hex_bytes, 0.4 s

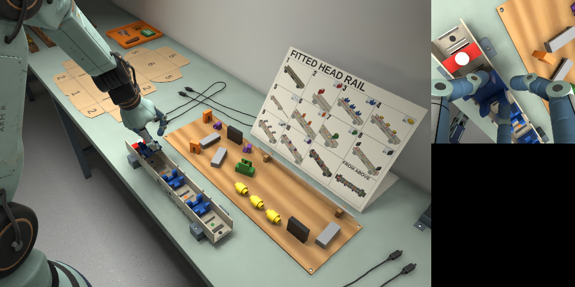R -188 651 744, 25 95 18, 92 -17 -36, 36, tips 0 -29 147, 16 9 143, -26 17 147. Base. Camera 752, -1 67 74, 100 2 0

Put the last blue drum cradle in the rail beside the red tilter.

7CC7DB87B81A7ED7F4CEC8007CB80F84C82381B7B383681F800800800
